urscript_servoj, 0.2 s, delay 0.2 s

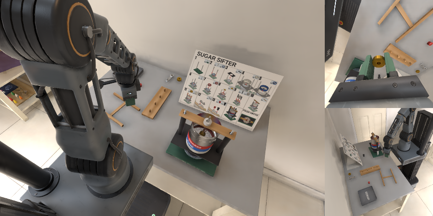R joints -19 1 139 0 40 -115, 332 93 204, 0 0 -100, 72 69 0, 29. Torso joints 509. Base. Camera -36 -217 741, 57 25 -78, 45 -89 5
servoj([-0.3282, 0.0159, 2.4233, 0.0052, 0.6994, -2.0108])
rq_move(177)
set_torso([0.509])
set_base([0.000, 0.000, 0.0000])

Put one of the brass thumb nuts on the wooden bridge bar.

servoj([0.0007, -0.1473, 2.4186, -0.0062, 0.8707, -2.3326])
rq_move(255)
set_base([0.000, 0.000, -0.0005])
